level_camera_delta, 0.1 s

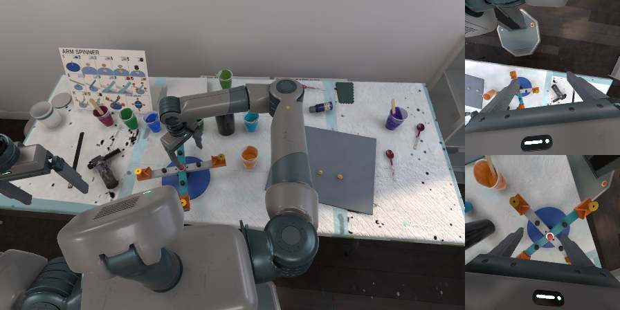R -227 911 550, 0 100 0, -66 0 -75, 100. L -473 613 277, 0 100 0, -98 0 -18, 128. Base. Camera 1098, -6 86 51, 100 7 0

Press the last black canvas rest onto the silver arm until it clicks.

R467454484500500500500 L499500500500500500500 B500500500
